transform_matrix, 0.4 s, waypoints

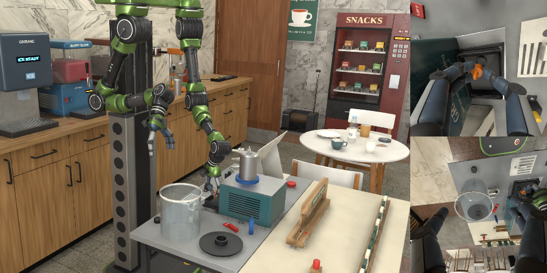R 268 -286 1093, 18 0 -98, 3 100 0, 111, tips 0 -65 146, 12 64 147, -12 63 146. L 400 -33 829, 20 -5 -98, -95 26 -20, 10, tips 0 13 145, 12 -15 146, -12 -13 147. Base. Camera 1189 -1554 1623, -47 84 -29, 87 50 3
right matrix: -0.984 0.029 0.177 0.268 0.030 1.000 -0.002 -0.286 -0.177 0.003 -0.984 1.093; gripper: 0.111; thumb: 0.000 -0.065 0.146; index: 0.012 0.064 0.147; middle: -0.012 0.063 0.146
left matrix: -0.261 -0.945 0.197 0.400 -0.965 0.256 -0.050 -0.033 -0.003 -0.204 -0.979 0.829; gripper: 0.010; thumb: 0.000 0.013 0.145; index: 0.012 -0.015 0.146; middle: -0.012 -0.013 0.147
base: 0.000 0.000 0.000

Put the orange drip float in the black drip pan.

right matrix: -0.984 0.029 0.178 0.268 0.029 1.000 -0.003 -0.286 -0.178 0.003 -0.984 1.093; gripper: 0.112; middle: -0.012 0.064 0.146
left matrix: -0.261 -0.945 0.199 0.400 -0.965 0.256 -0.051 -0.032 -0.003 -0.205 -0.979 0.817; gripper: 0.000; thumb: 0.000 0.003 0.141; index: 0.012 -0.006 0.143; middle: -0.012 -0.005 0.143
